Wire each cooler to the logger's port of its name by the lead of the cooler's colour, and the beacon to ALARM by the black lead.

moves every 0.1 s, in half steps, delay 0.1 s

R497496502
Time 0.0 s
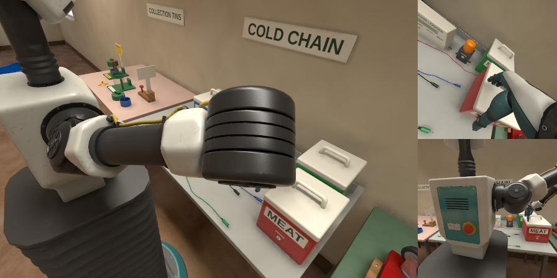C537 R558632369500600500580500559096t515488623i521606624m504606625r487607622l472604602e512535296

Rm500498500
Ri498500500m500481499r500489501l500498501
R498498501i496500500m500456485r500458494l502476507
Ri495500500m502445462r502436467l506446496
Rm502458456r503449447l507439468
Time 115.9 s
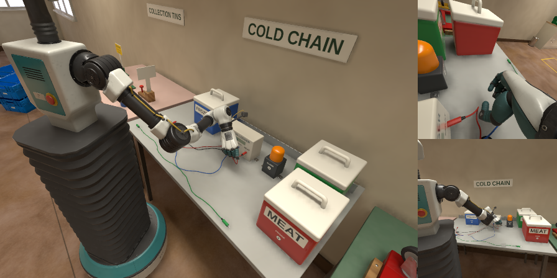C537 R544672445535594501499501400015t517526607i517568608m506543574r490540566l479539560e472622413

B508504451
B509505441
B510506433
B511506428
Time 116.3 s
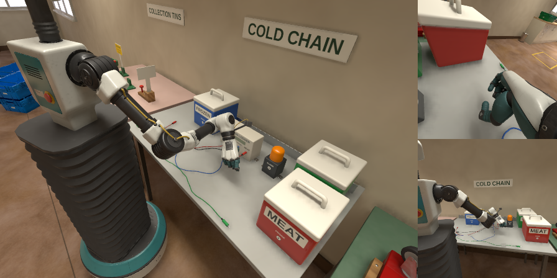C537 R543672423535594496484501401015t517526607i517568608m506543574r490540566l479539560e467622403

B511506426
B510506429
B510506433
B509505442
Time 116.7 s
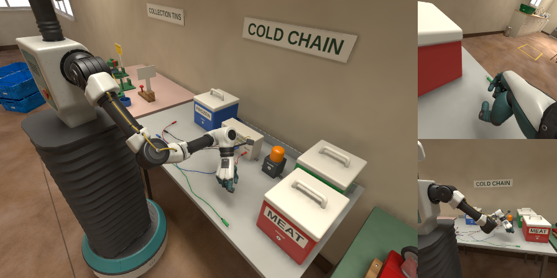C537 R534672391533594488463501407015t517526607i517568608m506543574r490540566l479539560e456622388

B507504453
B505503466
B503501480
hold
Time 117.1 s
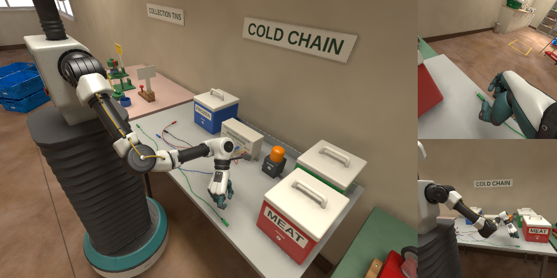C537 R526672374532594484452502412015t517526607i517568608m506543574r490540566l479539560e447622380

hold
hold
hold
R494522492499516498500
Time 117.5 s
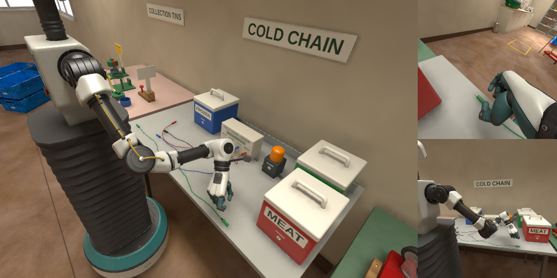C537 R526672373532594484451502413015t517526607i517568608m506543574r490540566l479539560e446622379

R488550481498532497500
R485560484496536498500
R483548491496530501500
R486528498497516500500
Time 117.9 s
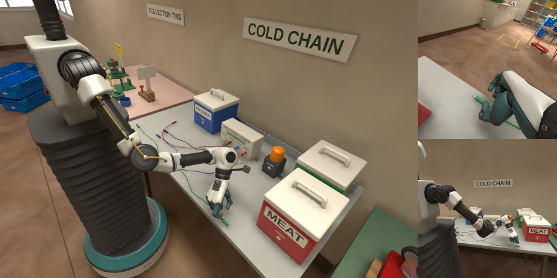C537 R524682370528593476435501424015t517526607i517568608m506543574r490540566l479539560e448625386

hold
hold
R498494501500500500500
hold
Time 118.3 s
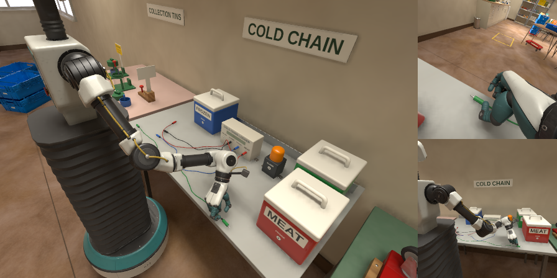C537 R522684369528593474431500427015t517526607i517568608m506543574r490540566l479539560e448627390

hold
R505516496500498500500
R508534491500496500500
R509542493500494500500
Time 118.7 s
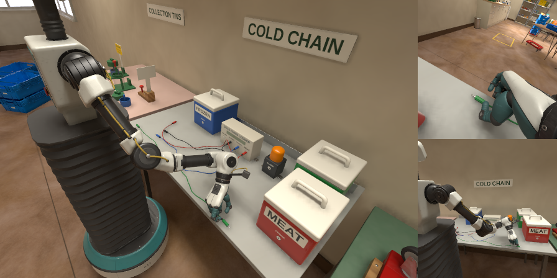C537 R523687369527593475432500427015t517526607i517568608m506543574r490540566l479539560e449627391

R509534493
R505526496500498500500
R500516500
R498510501
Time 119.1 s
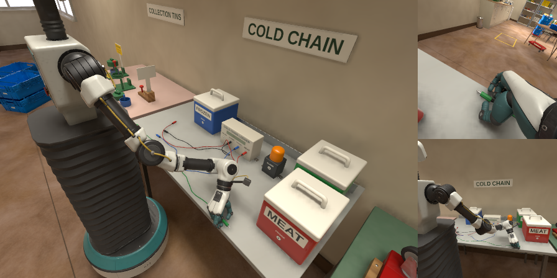C537 R525694367528593475434500425015t517526607i517568608m506543574r490540566l479539560e451628397

R497508500
hold
R496502501
hold
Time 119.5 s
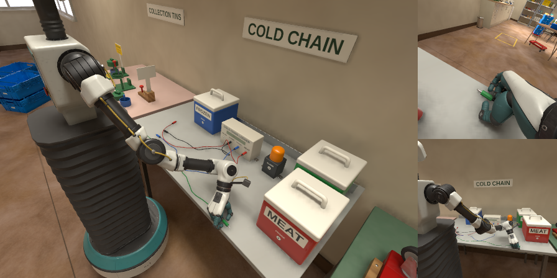C537 R525695367528593475434500425014t517526606i517568607m506543574r490540566l479539560e452628399

hold
Rt500505500i500495500
R496500501
hold
Ri501495500
hold
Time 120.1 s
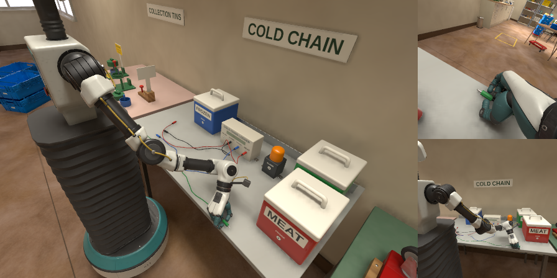C537 R525695367528593475434500425008t518530606i518564607m506543574r490540566l479539560e452628399

Rt499497501i500496501
Ri500496501
Ri500496501
Ri501495500
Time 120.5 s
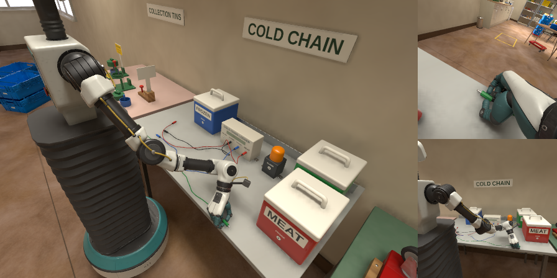C537 R525695367528593475434500425007t518529606i518559608m506543574r490540566l479539560e452628399

Ri501495500
R500498503i501495500
R498496504t500501500i500498499
R497492502t501507497i501495496m500500498r500501498l500501498
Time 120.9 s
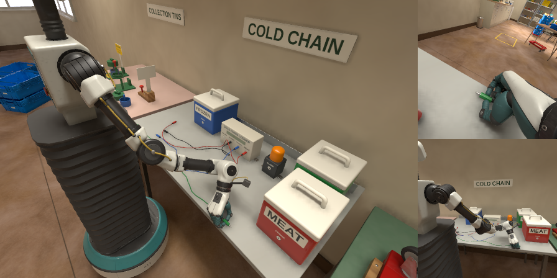C537 R525695367528593475434500425005t517528606i519554608m506543574r490540566l479539560e452628399

R497488502t501512496i501492494m500500497r500500497l501500497
R497478500t501506498i501495497m500500497l501501497
R498470501t500502499i501496498m500500497r500500497l501501497
R497466500i501495497m500500497r500500497
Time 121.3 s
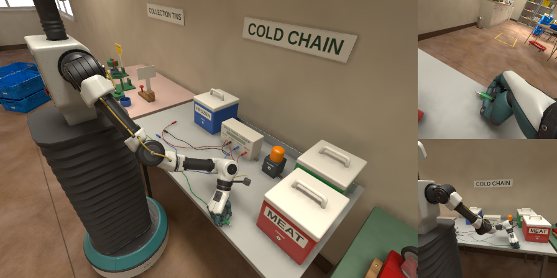C537 R525693367528593475434500425001t518533606i519555608m506544571r490540563l479539557e451628397

R497468500m500500497l500500498
R498476501t500501498m500500497r500500497l500500498
R498486501
Rm500500497r500501497l500501498
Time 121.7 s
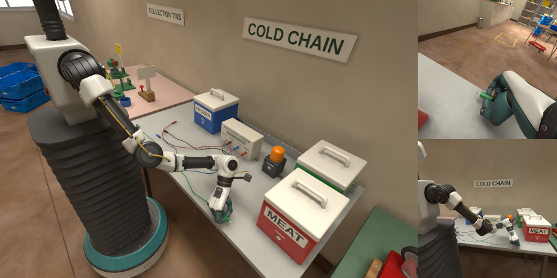C537 R525688367528593475434500425002t518532606i519555608m506544567r490540560l479540554e450627393

hold
Rm500500497l500501498
Rm500501498r499501498
R501492504t500503499i501494497
R514476517500496500500t500505498i502492496m500501499r499501499l500501499
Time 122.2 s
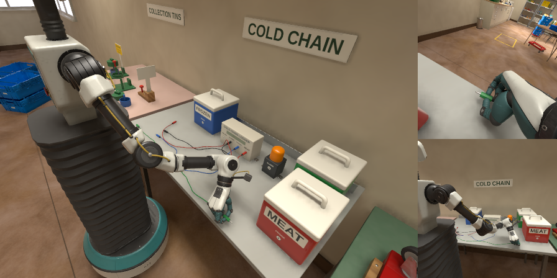C537 R525688367528593475434500425002t518532606i519555608m506544564r490541557l478541552e450627393

R527460535500492500500t500505497r500502499
R536454556504480499500t500507496i502489494
R535456574507466499500i501489494
R525460584507456499500
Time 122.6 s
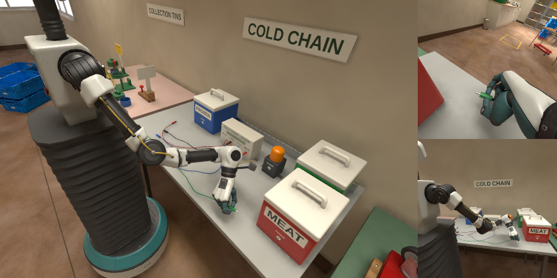C537 R532681376530593480442502419001t517534606i520555608m506545563r490543556l478542551e452626396

R512464587507452499500
R491470583506452501500t501507496i502488494
R474476577506452501500
R460482559504456502500t501506496i501489494
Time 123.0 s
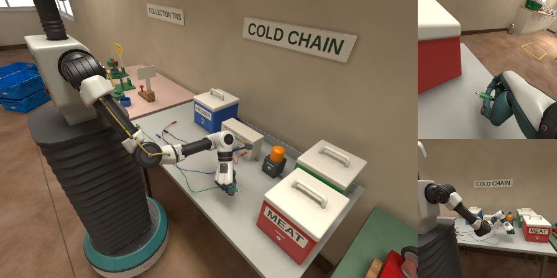C537 R533674394534594496473506404001t517534606i521555609m506545563r490543556l478542551e448629396

R457488539501464502500t501508495i500487492
R470492521501480502500t502510493i498486490
R488496507t503507495i497490493
hold
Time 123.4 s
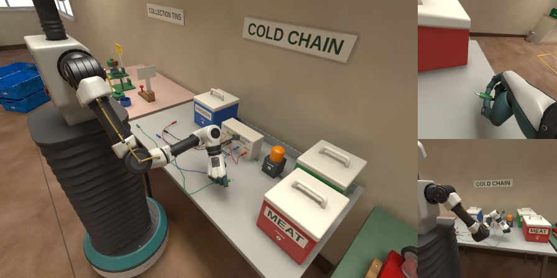C537 R527672402533594505494507400001t517534607i520555609m506545563r490543556l478542551e440632390

R500498500500500500500t502506496i502490494
hold
hold
Ri497489493
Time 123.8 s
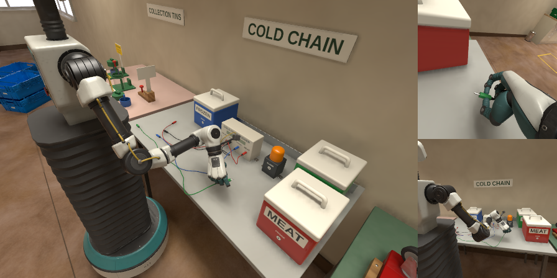C537 R527672402533594505494507400001t518534607i525554609m506545563r490543556l478542551e440632389

hold
hold
B499500506
B496499518
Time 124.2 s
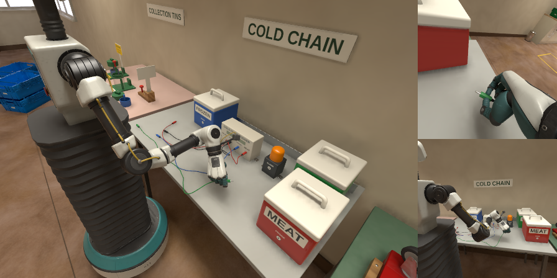C537 R527672402533594505494507400001t519534607i519555609m506545563r490543556l478542551e440632389

B492499533
B489498547
B487498558
B485497566
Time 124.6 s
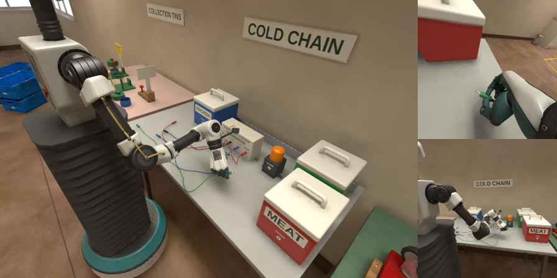C537 R529672417532594508505507400001t519534607i519555609m506545563r490543556l478542551e444632393

B484497571
B483497573
B484497573
B485497567
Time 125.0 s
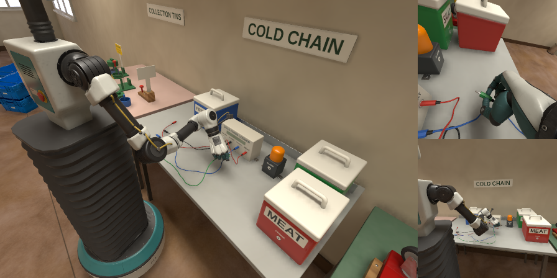C537 R529672445530594515526507404001t519534607i519555609m506545563r490543556l478542551e450632404

B487498559
B489498549
B492499536
B495499521
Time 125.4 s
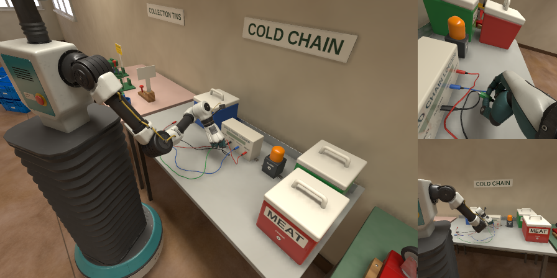C537 R525672467527594520542507409001t519534607i519555609m506545563r490543556l478542551e454632415

hold
hold
hold
hold
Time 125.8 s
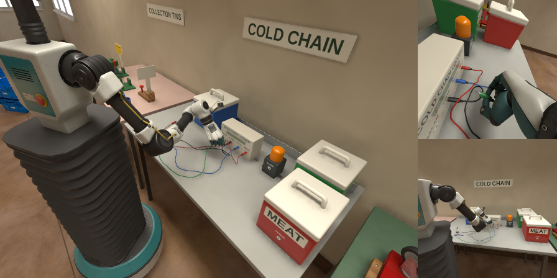C537 R524672470527594520544507410001t519534607i519555609m506545563r490543556l478542551e454632417

hold
R476510521499484498500
R455524543499470496500
R450534557500464497500t500507496
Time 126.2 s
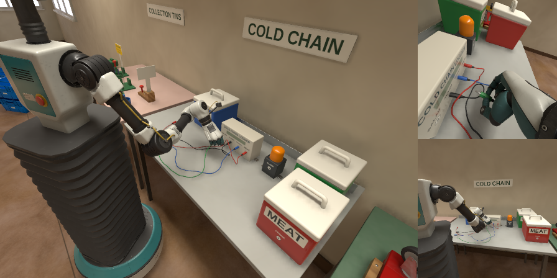C537 R521674473525594522550506414001t519534607i519555609m506545563r490543556l478542551e453633417

R466534560502466499500t500506496
R489534551504474502500
R508528539504484502500t500507496
R517518528t500509494i503487491
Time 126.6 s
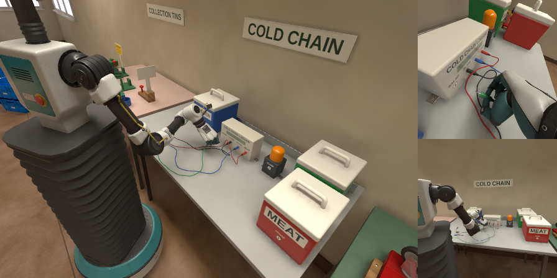C537 R516682485520594528567507427001t518534607i519555609m506545563r490543556l478542551e443639422

R513510520503498500500t500508495i503487492
R506504511t500506496i502489493
R501500504
hold
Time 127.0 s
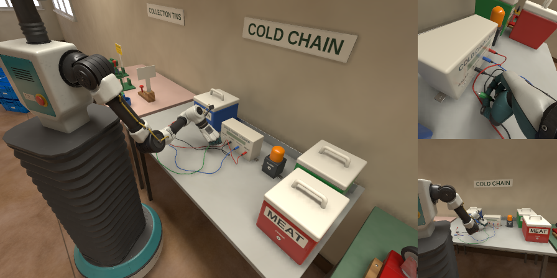C537 R519684488519593530569509428001t518534607i521555609m506545563r490543556l478542551e444639427

hold
hold
hold
R500488500492510509500
